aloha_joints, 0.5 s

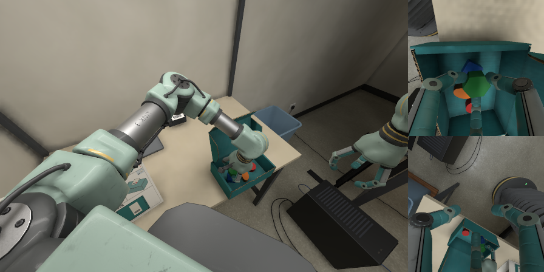R joints 104 46 -106 100 130 -100 -67, 508 -264 262, 0 0 -100, -86 51 0, 60, tips 0 -38 147, 33 19 147, -33 19 147. L joints 89 12 -119 98 100 -84 19, 476 66 77, 12 16 -98, 10 98 18, 37, tips 0 27 146, 22 -12 146, -23 -13 147. Torso joints 424. Base. Camera 100 32 679, 62 29 -73, 42 -91 0
[1.552, 0.215, -2.078, 1.717, 1.749, -1.462, 0.327, 0.26, 0.000, 0.027, 0.146, 0.022, -0.012, 0.146, -0.023, -0.013, 0.147, 1.823, 0.810, -1.845, 1.741, 2.263, -1.747, -1.172, 0.42, 0.000, -0.038, 0.147, 0.033, 0.019, 0.147, -0.033, 0.019, 0.147, 0.424, 0.000, 0.000, 0.000]

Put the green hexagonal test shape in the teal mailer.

[1.470, 0.206, -2.093, 1.659, 1.661, -1.426, 0.311, 0.15, 0.000, 0.015, 0.142, 0.007, -0.004, 0.140, -0.007, -0.004, 0.139, 1.822, 0.809, -1.845, 1.738, 2.264, -1.748, -1.174, 0.42, 0.000, -0.038, 0.147, 0.033, 0.019, 0.146, -0.033, 0.019, 0.147, 0.424, 0.000, 0.000, 0.000]
